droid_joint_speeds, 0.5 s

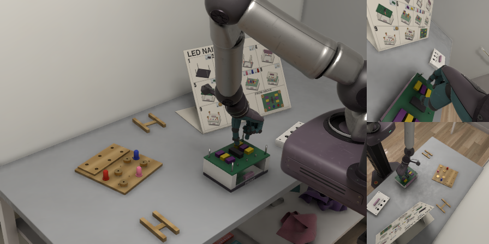R joints -37 62 -36 114 -17 18 119, 438 -80 108, 0 0 -100, 7 -100 0, 21, tips 15 22 124, 15 72 125, 6 44 74, -10 40 66, -21 39 60. Torso joints 814. Base. Camera -356 961 891, 62 -61 -49, -69 -73 3

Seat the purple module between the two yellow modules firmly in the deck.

[0.01, 0.03, 0.00, -0.01, 0.01, -0.03, 0.00, 0.79, 0.000, 0.000, 0.000, 0.000, 0.000, 0.000, 0.000, 0.000, 0.000, 0.000, 0.000, 0.000, 0.000, 0.000, 0.000, 0.000, 0.000, 0.000, 0.000]
